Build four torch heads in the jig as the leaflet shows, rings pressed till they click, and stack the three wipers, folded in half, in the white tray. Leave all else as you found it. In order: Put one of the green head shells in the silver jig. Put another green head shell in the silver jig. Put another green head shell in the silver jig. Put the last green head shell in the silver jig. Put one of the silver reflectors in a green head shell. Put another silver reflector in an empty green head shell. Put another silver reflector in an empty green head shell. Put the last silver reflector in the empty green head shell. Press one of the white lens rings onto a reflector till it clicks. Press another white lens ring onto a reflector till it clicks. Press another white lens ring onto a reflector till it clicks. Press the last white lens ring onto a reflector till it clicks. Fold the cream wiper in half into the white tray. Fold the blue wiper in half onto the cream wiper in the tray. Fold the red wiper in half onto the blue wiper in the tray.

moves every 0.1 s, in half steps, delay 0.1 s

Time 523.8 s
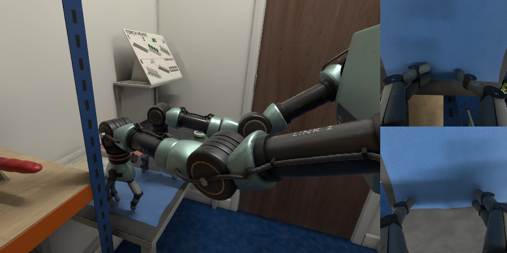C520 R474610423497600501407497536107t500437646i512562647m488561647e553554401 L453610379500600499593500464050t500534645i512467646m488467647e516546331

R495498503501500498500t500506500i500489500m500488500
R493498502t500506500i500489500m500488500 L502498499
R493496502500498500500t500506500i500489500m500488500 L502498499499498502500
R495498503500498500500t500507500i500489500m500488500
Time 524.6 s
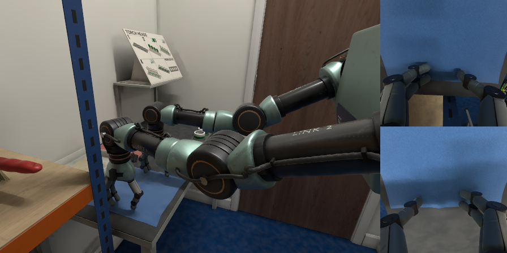C520 R470609425498600501406498535066t500454646i512537647m488536647e549547404 L453610379499600499594500465050t500534645i512467646m488467647e516546331

R498500501501500498500t500509500i500497500 L502500499
R502502501t500502499i500496499m500497499 L502502499
R502504501t500512498i500488498m500489498 L502504499
R504506499t500502500i500498500m500499500 L503504497
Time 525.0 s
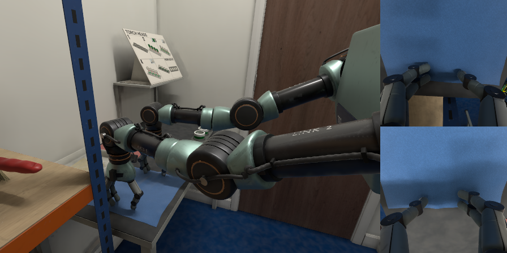C520 R469610425499600501406499534054t500462645i512533647m488533646e547543405 L452611380499600500594500466050t500534645i512467646m488467647e516546331

R502502499t500512498i500492499m500493499 L503502497
R504502499t500499501i500505501m500505501 L503502497
R504502499 L503504497
R504502499 L502502499
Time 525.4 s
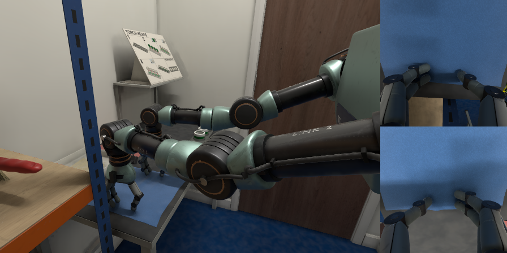C520 R469612425499600501406499534042t500469645i512529646m488529646e547542406 L452612379499600499594500466050t500534645i512467646m488467647e516546331

L502500499
R504500499t500498500
Ri500503500
Rm500502500
Rt500498500
Rt500503500i500497500m500497500 Lt500496500i500504500m500504500
Rt500504500i500496500m500496500 Lt500490500i500510500m500505500
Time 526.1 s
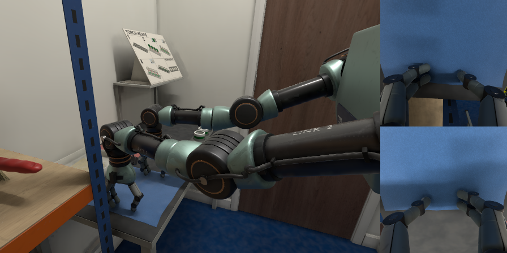C520 R469612425499600501406499534048t500467645i512532646m488532646e546542406 L452612379499600500594501466050t500534645i512467646m488467646e516546331

Rt500505500i500495500 Li500504500
Rt500505500i500495500m500496500 Lt500496500i500504500m500505500
Rt500505500i500495500m500496500 Lt500497500i500504500m500505500
Rt500505500i500495500m500496500 Lm500505500
